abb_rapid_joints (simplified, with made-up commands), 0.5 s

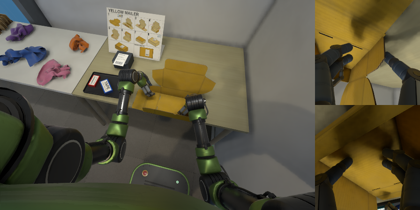R joints -22 3 102 -19 -70 -128, 533 -48 22, 7 24 -97, -91 41 4, 55, tips 0 -37 146, 12 35 146, -12 35 147. L joints 6 9 97 15 -66 -155, 602 179 56, 8 -50 -86, 94 34 -10, 55, tips 0 36 145, 12 -35 146, -12 -35 147. Torso joints 558. Base. Camera 98 16 806, 47 12 -87, 24 -97 0
T_ROB_R: MoveAbsJ [-21.7,3.3,102.0,-19.3,-69.8,-127.7], v10, fine, tool0;
T_ROB_R: g_MoveTo 54.8;
T_ROB_R: Set_thumb [0.0,-36.9,145.5];
T_ROB_R: Set_index [11.5,34.9,146.4];
T_ROB_R: Set_middle [-11.5,35.0,146.6];
T_ROB_L: MoveAbsJ [6.0,9.3,97.2,14.8,-65.5,-154.9], v10, fine, tool0;
T_ROB_L: g_MoveTo 54.6;
T_ROB_L: Set_thumb [0.0,36.5,145.4];
T_ROB_L: Set_index [11.5,-35.2,146.4];
T_ROB_L: Set_middle [-11.5,-35.3,146.6];
Set_torso [558.3];
Set_base [0.0,0.0,0.0];

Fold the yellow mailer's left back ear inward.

T_ROB_R: MoveAbsJ [-21.8,2.9,101.1,-19.3,-69.1,-127.4], v20, fine, tool0;
T_ROB_R: g_MoveTo 55.0;
T_ROB_R: Set_thumb [0.0,-36.0,145.5];
T_ROB_R: Set_index [11.5,35.3,146.5];
T_ROB_R: Set_middle [-11.5,35.3,146.7];
T_ROB_L: MoveAbsJ [0.9,-1.4,109.6,9.7,-62.7,-150.6], v150, fine, tool0;
T_ROB_L: Set_thumb [0.0,36.3,145.0];
T_ROB_L: Set_index [11.5,-35.1,146.4];
T_ROB_L: Set_middle [-11.5,-35.7,146.0];
Set_base [-0.2,0.0,0.0];
